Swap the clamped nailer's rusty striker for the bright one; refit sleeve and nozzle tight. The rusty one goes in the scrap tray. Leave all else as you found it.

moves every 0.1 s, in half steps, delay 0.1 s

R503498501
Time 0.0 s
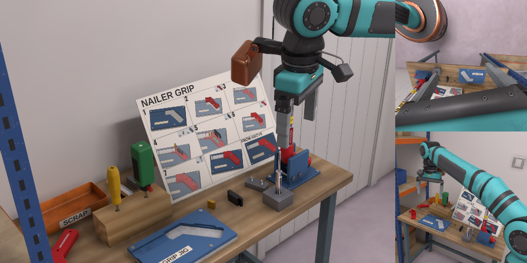C529 R541618459500600500444500417110

B500501498
B498505493
B496510486
B494516478
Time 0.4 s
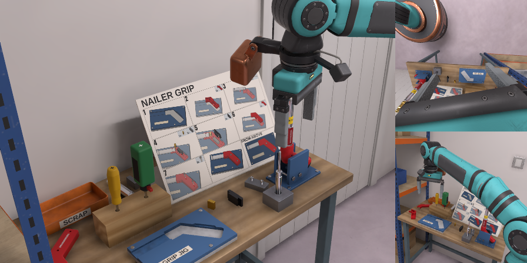C529 R540618460500600500442500418110

B493521470
B492526463
B491531457
B489536450
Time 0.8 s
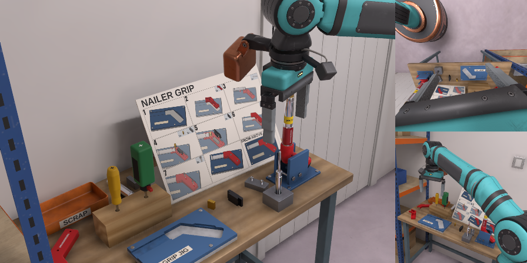C529 R533618465500600500433500426110

B487540443
B486544438
B486548433
B485552428
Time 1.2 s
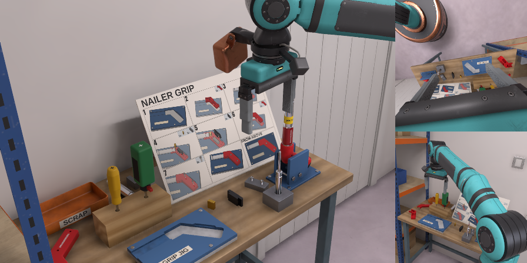C529 R527618473500600500422500437110

B485555423
B484558420
B483560417
B483562414
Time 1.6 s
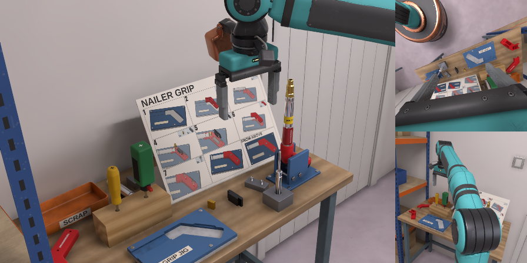C529 R518618489500600500409500459110

B483563412
B483564411
B482564411
B482564411
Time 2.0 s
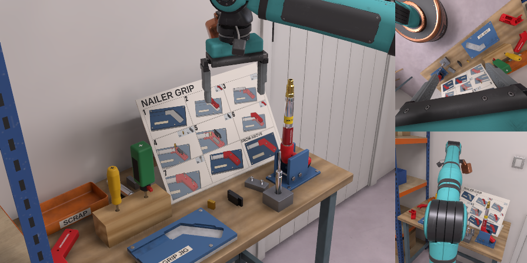C529 R513618506500600500401500483110

B483563412
B483562413
B484561415
B484559418
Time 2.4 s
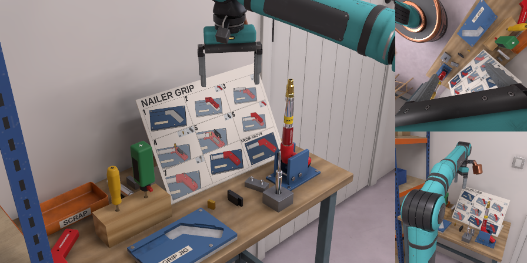C529 R514618522500600500400500505110

B484556422
B484553425
B485550430
B486547435
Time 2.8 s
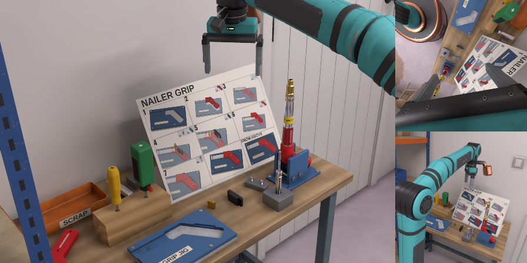C529 R517618536500600500404500526110

B488543440
B489538446
B490534453
B490529460
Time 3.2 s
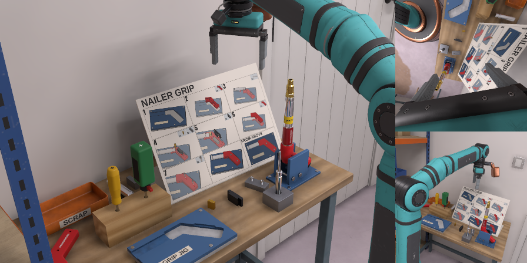C529 R521618547500600500409500542110

B492524466
B494518473
B496513481
B497508489
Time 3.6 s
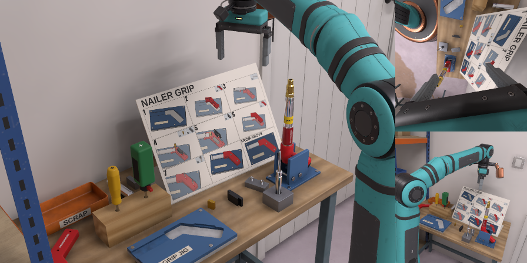C529 R524618551500600500413500548110

hold
hold
hold
hold
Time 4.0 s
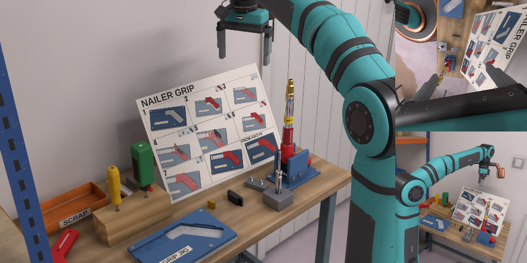C529 R524618552500600500413500549110

R520498498500504500500
R543496499500510500500
R578496500500528500500
R607494500500544500500
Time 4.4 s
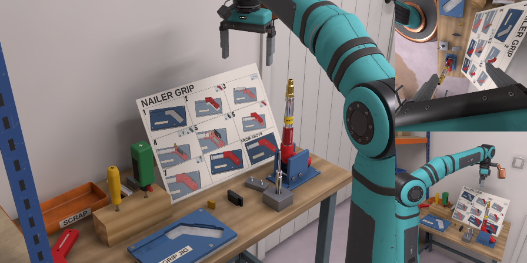C529 R531618552500600500417500555110

R625494500500554500500
R629494501502556499500
R609494500502544499500
R583496500501530499500
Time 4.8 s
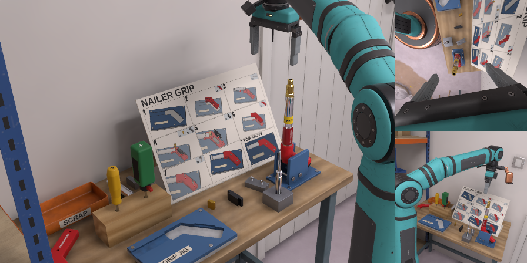C529 R549618553499600500435500576110

R552496499
R531498497501508498500
hold
R508498496
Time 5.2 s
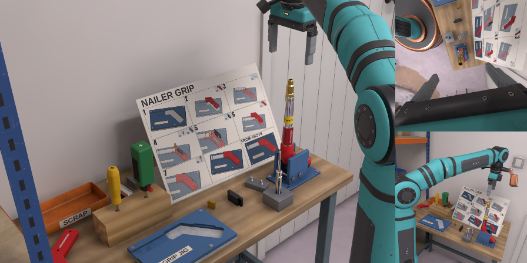C529 R554618553500600500439500579110

hold
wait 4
R501496496
R501494496
hold
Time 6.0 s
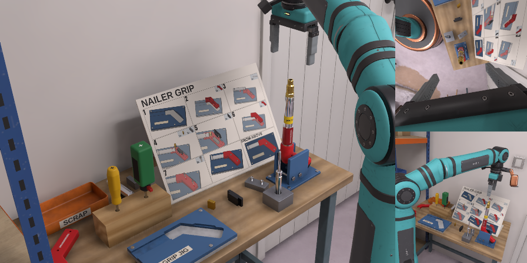C529 R554618553500600500439500579110

hold
hold
hold
R501510496500522500460
R502524497500548500460
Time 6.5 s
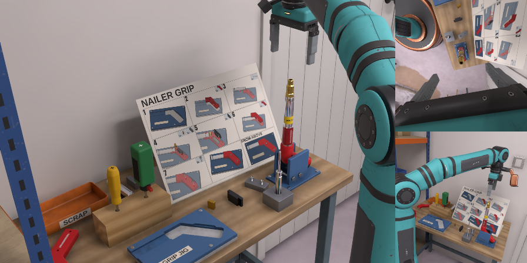C529 R554618553500600500442500582097

R502546497500584500460
R501562498500612500460
R502572496499632502463
R501578498500642500500
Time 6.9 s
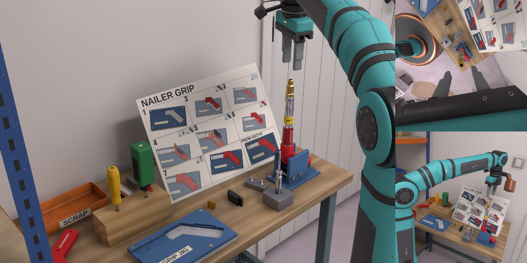C529 R555626553500600500487500599032

R501578496500646500500
R500578498498642500500
R501566498500622500500
R501552497500596500500
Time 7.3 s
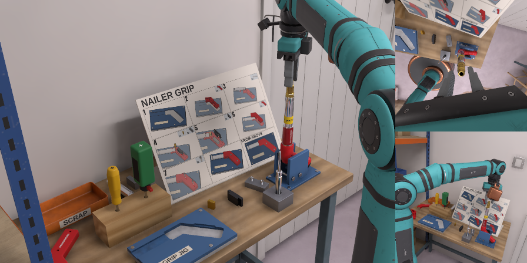C529 R554638553500600500558500582032

R500532497500562500500
hold
hold
hold
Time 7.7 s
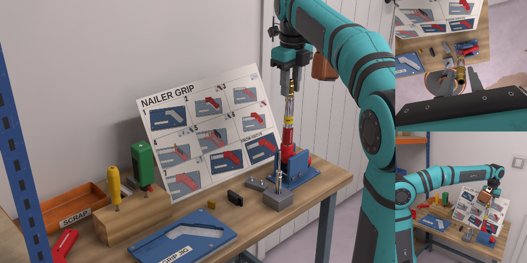C529 R554642553500600500577500563032

R503498497500502500500
hold
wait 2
R500498497500500500468
hold
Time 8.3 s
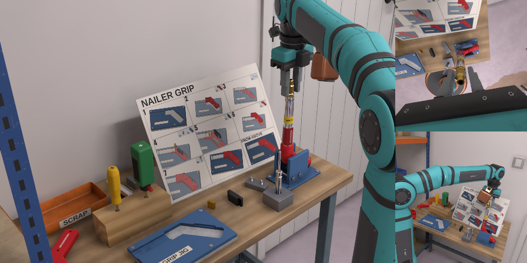C529 R555642553500600500578500563027

hold
hold
R500498497500498500500
R500498497500488500500
R500498497500474500500
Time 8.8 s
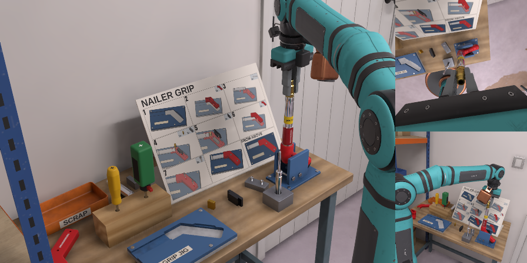C529 R555642553500600500577500564018

R500498497500452500500
R500496497500428500500
R500496497500398500500
R500496497500376500500
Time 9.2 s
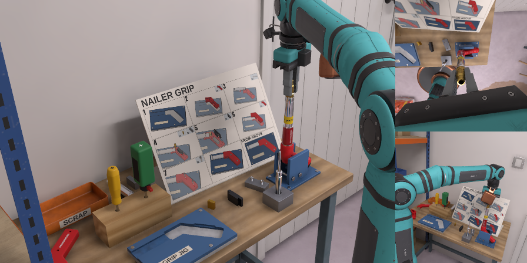C529 R555642553500600500554500584018

R501496497500360500500
R500496496500354500500
R499496496500350500500
R500496496500350500500
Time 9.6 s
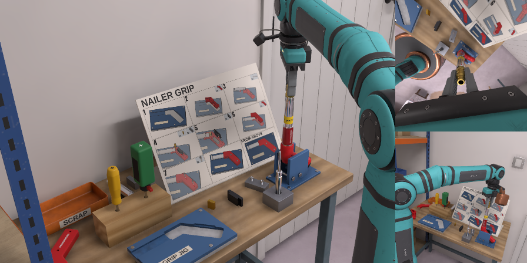C529 R555642553500600500481500598018

R499496496500348500500
R500496496500350500500
R499496494500350500500
R500496494500350500500
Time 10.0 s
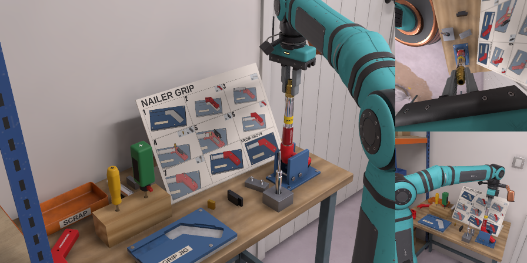C529 R555642553500600500417500555018

R501496494500348500500
R501496493500348500500
R501496494500350500500
R502496494500350500500
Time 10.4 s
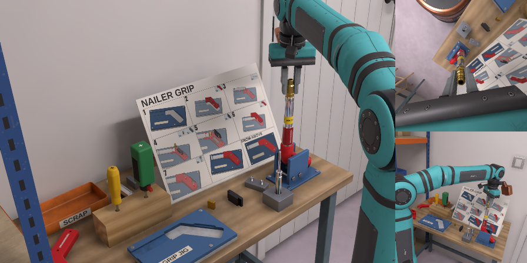C529 R554642553500600500402500478018

R502496492500350500500
R503496493500350500500
R503496492500350500500
R503496494500350500500
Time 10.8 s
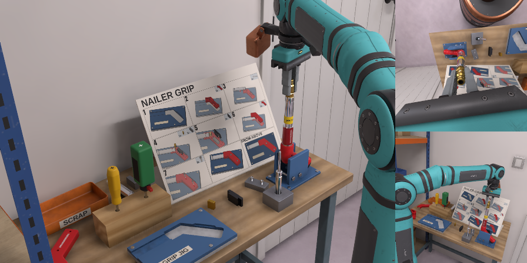C529 R554642553500600500447500415018

R504496495500348500500
R504496494500348500500
R503496495500348500500
R504496496500350500500
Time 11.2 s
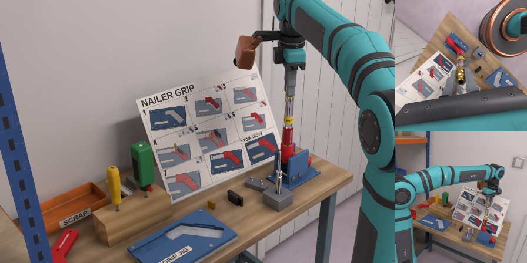C529 R554642553500600500525500403018

R505496497500350500500
R504496497500350500500
R504496498500350500500
R503496497500356500500
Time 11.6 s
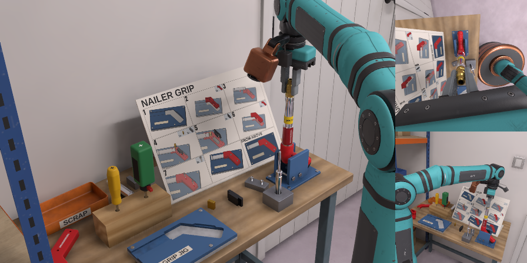C529 R554642552500600500591500459018

R503498498500394500500
R503498497500438500500
hold
hold
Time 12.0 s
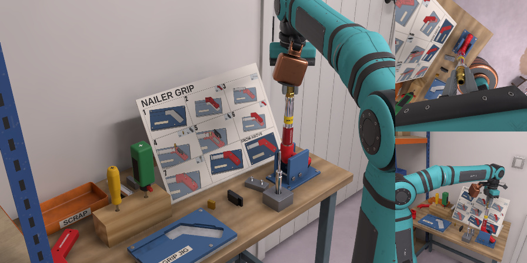C529 R554642552500600500600500493018

hold
hold
R502498498500500500514
hold
